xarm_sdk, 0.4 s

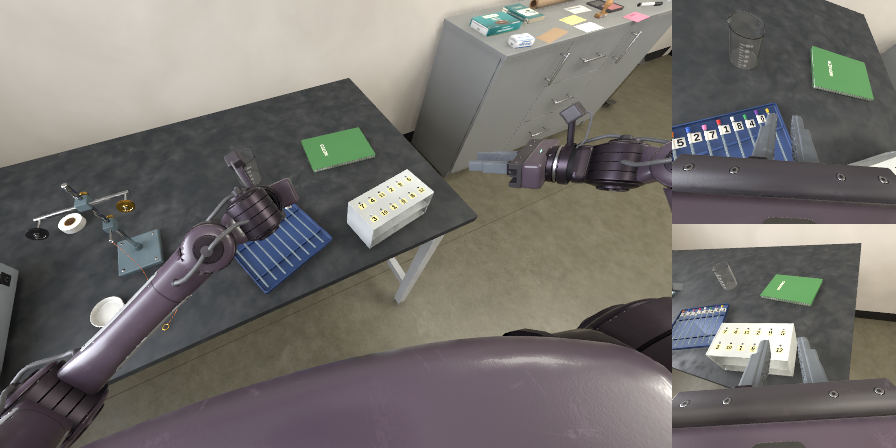R 469 -420 224, 71 51 -49, 53 -84 -10, 30. L 553 10 158, 75 -14 -64, 5 -96 26, 16. Camera 123 -20 636, 54 -14 -83, -25 -97 0
right.set_servo_cartesian([469.1, -419.7, 224.0, -168.9, -60.3, 22.8])
right.set_gripper_position(233)
left.set_servo_cartesian([553.0, 9.8, 157.5, 157.6, -46.0, 19.6])
left.set_gripper_position(121)

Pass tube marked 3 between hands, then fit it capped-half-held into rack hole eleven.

right.set_servo_cartesian([482.6, -417.8, 210.5, -170.6, -51.6, 31.9])
left.set_servo_cartesian([558.1, -18.8, 119.6, 169.4, -42.8, 24.7])
